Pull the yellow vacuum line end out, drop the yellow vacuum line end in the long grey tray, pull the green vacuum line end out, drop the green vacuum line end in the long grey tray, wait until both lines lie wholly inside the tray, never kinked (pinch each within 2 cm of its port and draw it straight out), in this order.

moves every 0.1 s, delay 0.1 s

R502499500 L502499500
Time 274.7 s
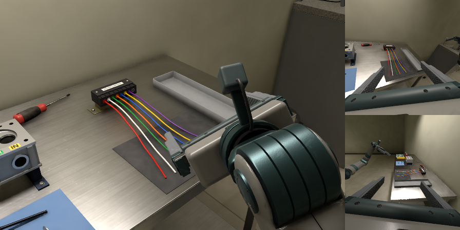C533 R614558499426532441441511580128e711606539 L521574361485540591586460532128e574612265

B502500495
B507501483
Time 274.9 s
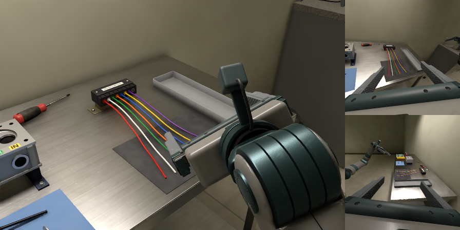C533 R615557500426532441441511580128e711606539 L521574361485540591586460532128e573612265

L501499501 B514502466
B521503450
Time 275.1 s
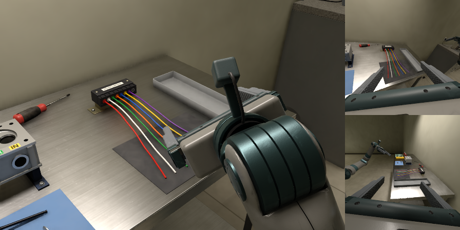C533 R618557504423532444445511583128e716606540 L519574370489539591587460528128e567612272

R500501502 B526504438
B529504431
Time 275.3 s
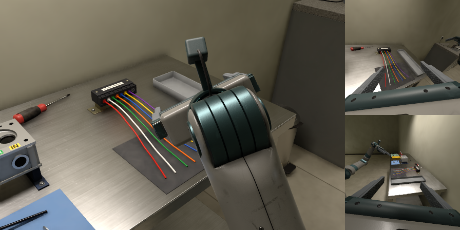C533 R625558514419532451452512587128e726606541 L514574389497540592589460520128e554611287

B529504428
B527503431
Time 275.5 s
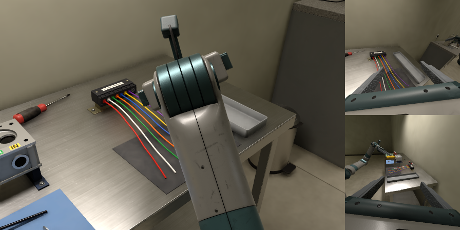C533 R634558524414533460461512591128e737606541 L511574411507540592591459511128e540611305

B524503439
B519503452
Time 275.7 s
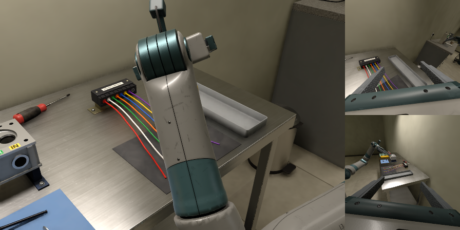C533 R644558533411532468470512595128e748606539 L511574431515540590591460503128e530611323

B513502468
B506501485
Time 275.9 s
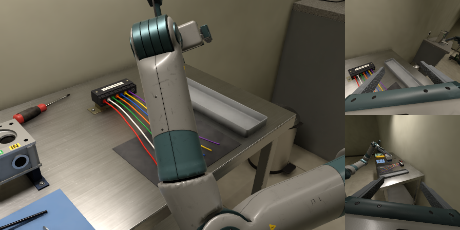C533 R649558537410532472475512596128e754606538 L512574443520540590591460498128e525611333

hold
hold
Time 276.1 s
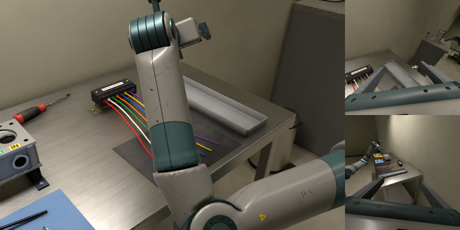C533 R650558537409532473475511596128e754606538 L512574444520540590591460497128e524612335

hold
hold
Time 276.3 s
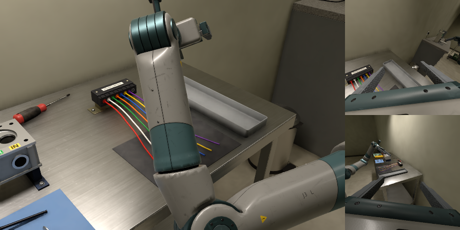C533 R650557537409532473475511596128e754606538 L512574443520540590591460497128e524612335

L499503501497498501460
L496508501494495501460
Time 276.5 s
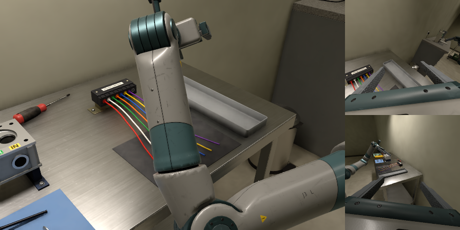C533 R650558537409532473475511596128e754606538 L511574444520540589591460498126e524611335

L492514502490492502460
R502499499 L489520503487490502460
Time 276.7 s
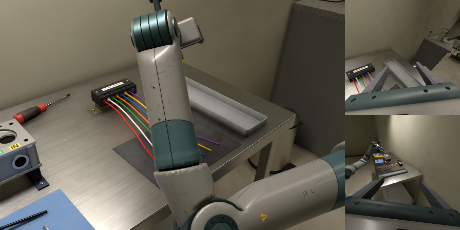C533 R650558537409532473475511596128e754606538 L510576444516545588592460504086e524610334

L486523503484488503460
L486525503483487504460
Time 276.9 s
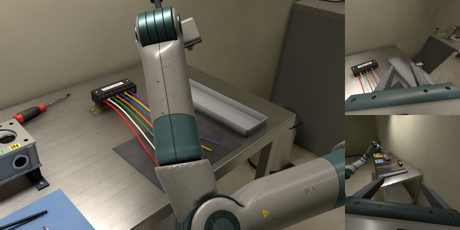C533 R650558537409532473475511596128e754606538 L508581445509553584592462513046e524606334

L485525503483486504461
L486525503483486504500
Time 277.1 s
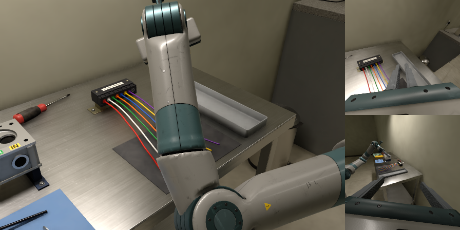C533 R650558537409532473475511596128e754606538 L505585445502562579591466524004e524601333

L485524502483486503500
L486524501482487503500
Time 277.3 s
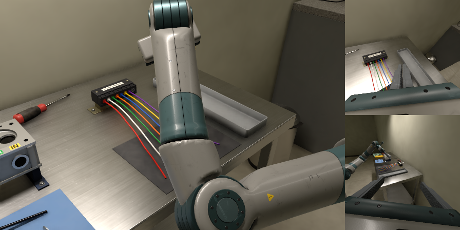C533 R650558537409532473475511596128e754606538 L502590446494569572589471535004e525595333

L485524501482487503500
L486524501482487504500
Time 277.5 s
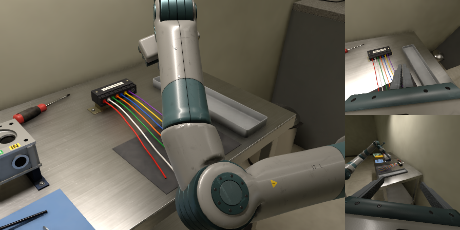C533 R650558537409532473475511596128e754606538 L499594446488577563586476545004e525588334

L486524501483486504500
L486524501483486504500
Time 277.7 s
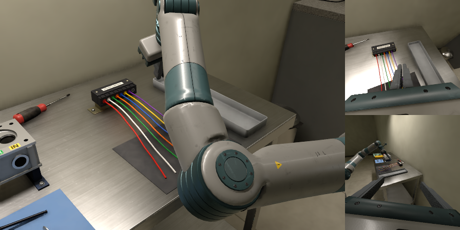C533 R650558537409532473475511596128e754606538 L497598446482582554583484554004e526580335

L485527502483487503500
L484531504484488503500e502460527
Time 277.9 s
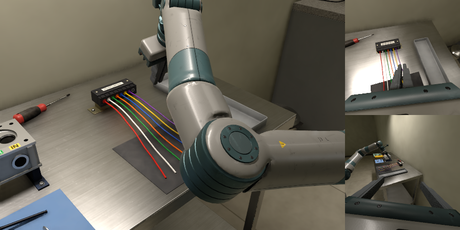C533 R650558537409532473475511596128e754606538 L494603447476587543578491562004e526572339

L484535507488491503500
L486536509493494502500
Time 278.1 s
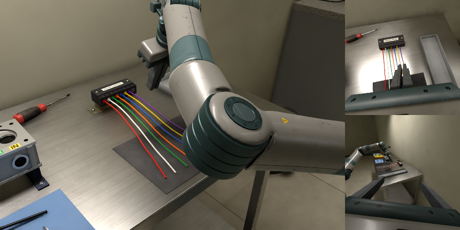C533 R650558537409532473475511596128e754606538 L491609448472590533574498567004e526566343

L489531509
L492523508
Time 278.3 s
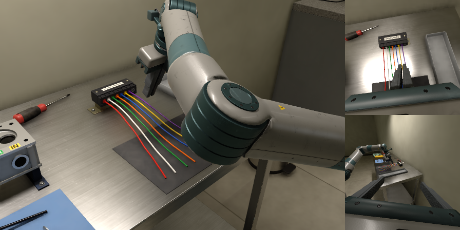C533 R650558537409532473475511596128e754606538 L489616450471591530573500569004e526565346

L495514505
L498507503
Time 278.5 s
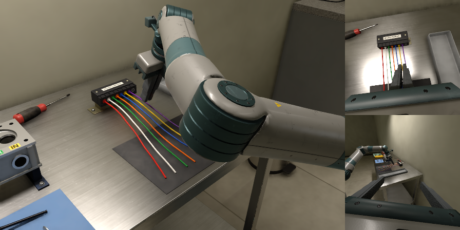C533 R650558537409532473475511596128e754606538 L487619451471591530572500569004e525565347

L500502501
hold
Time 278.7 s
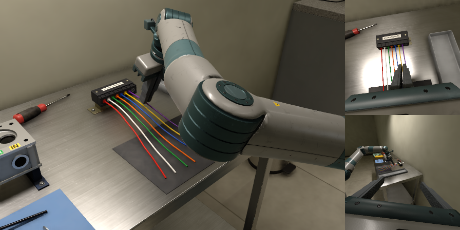C533 R650558537409532473475511596128e754606538 L487620451471591531573500569004e525566348

hold
hold
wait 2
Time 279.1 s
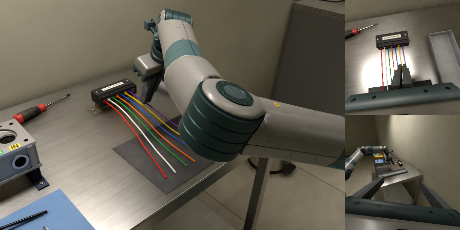C533 R650558537409532473475511596128e754606538 L487620451471591531573500569004e525566347

hold
L502498499
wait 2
L501498499
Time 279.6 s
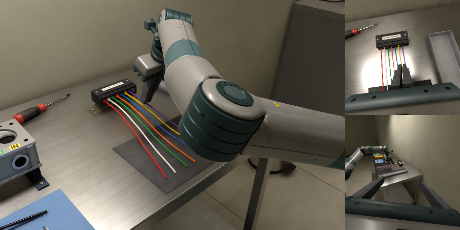C533 R650558537409532473475511596128e754606538 L487619451471591531573500569004e525566347

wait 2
L500500499
L499502499
L498503500
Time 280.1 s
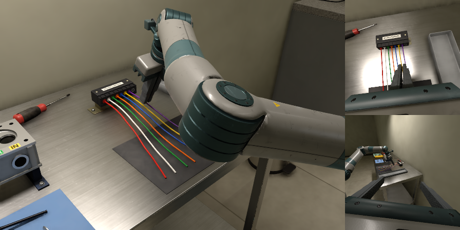C533 R650558537409532473475511596128e754606538 L487620451471591531573500569004e525566347

L497503501
L493503506
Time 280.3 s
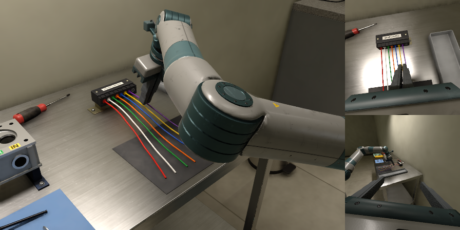C533 R650558537409532473475511596128e754606538 L486621451471591531573500569004e525566348

L488504511
L484503517
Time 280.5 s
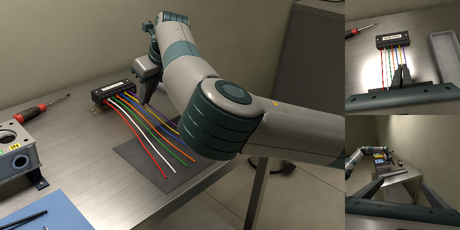C533 R650558537409532473475511596128e754606538 L485621453471591531573500569004e525565350

L482504520
L481504521
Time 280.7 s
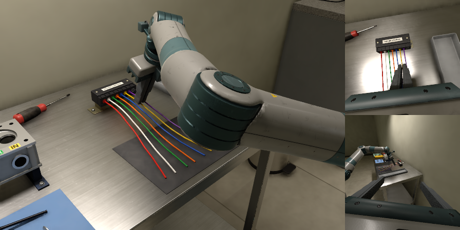C533 R650558537409532473475511596128e754606538 L481622456471591530573500569004e525562354

L481505520
L483504518
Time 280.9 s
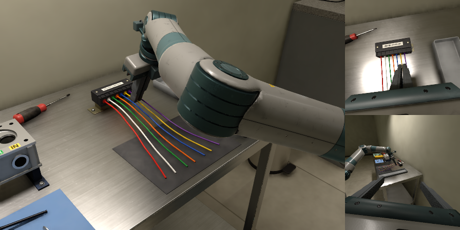C533 R650558537409532473475511596128e754606538 L478623460472591530573500569004e524561358

L485503515
L488502513
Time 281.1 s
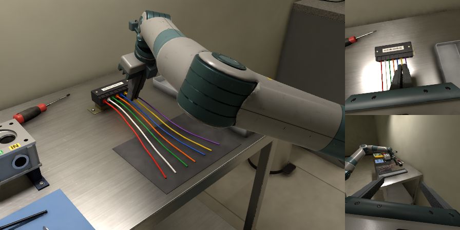C533 R650557537409532473475511596128e754606538 L475624462472591530573500569004e524560362

L491501510
Le498502510
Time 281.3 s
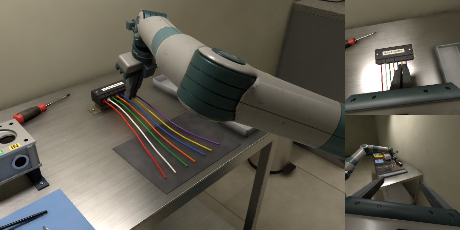C533 R650557537409532473475511596128e754606538 L474624463472591530572500569004e524559364

hold
L496501504
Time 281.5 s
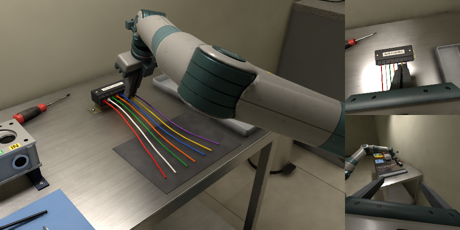C533 R650557537409532473475511596128e754606538 L474624464472591530572500569004e524559365

hold
hold
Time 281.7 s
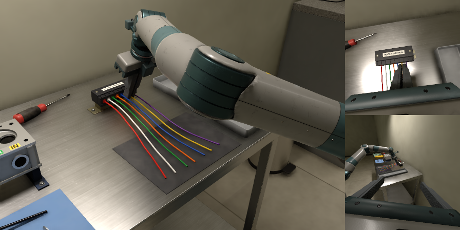C533 R650557537409532473475511596128e754606538 L473624464472591530572500569004e524559365

L497500503501500501495
hold
